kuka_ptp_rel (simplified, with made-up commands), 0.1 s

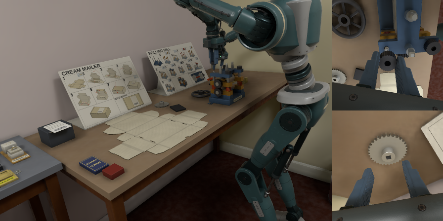R joints 93 40 -123 63 -96 51 63, 636 -393 84, 34 -22 -91, 53 85 -1, 46. L joints 122 22 -117 115 -67 67 153, 366 57 223, 0 0 -100, -95 30 0, 25. Torso joints 420. Base. Camera -399 1211 471, 67 -66 -34, -73 -68 -10

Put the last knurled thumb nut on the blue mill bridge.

R: PTP_REL {A1 -0.13, A2 0.03, A3 -0.04, A4 0.06, A5 -0.12, A6 -0.13, A7 0.13}
L: PTP_REL {A1 0.04, A2 0.14, A3 0.04, A4 0.11, A5 0.01, A6 -0.08, A7 0.05}
L: GRIP(0.9)
